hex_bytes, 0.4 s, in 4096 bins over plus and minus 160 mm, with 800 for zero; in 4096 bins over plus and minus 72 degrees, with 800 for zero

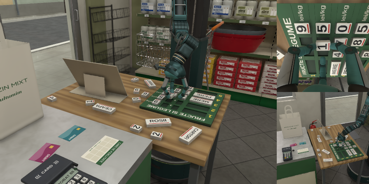R 165 450 949, 0 100 0, 86 0 52, 45, tips 0 -29 152, 27 16 153, -28 16 153. Base. Camera 500, 0 42 91, 100 0 0

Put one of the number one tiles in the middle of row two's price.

8007FB8378028007F6CAB800800800800800800800800800800800800
